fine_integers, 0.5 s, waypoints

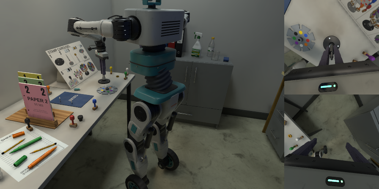R 457 -428 955, 0 0 -100, -30 -95 0, 128. L 490 52 836, 0 -1 -100, 98 -18 0, 18. Base. Camera -627 837 1313, 60 -67 -44, -74 -68 2
45651,-42804,95483,-31022,4739,-46,12800,48969,5236,83610,24119,20005,-185,1754,0,0,0

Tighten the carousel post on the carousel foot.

45657,-42823,95492,-31022,4738,-45,12800,48959,5313,83599,31129,4129,-221,753,-4,-5,0
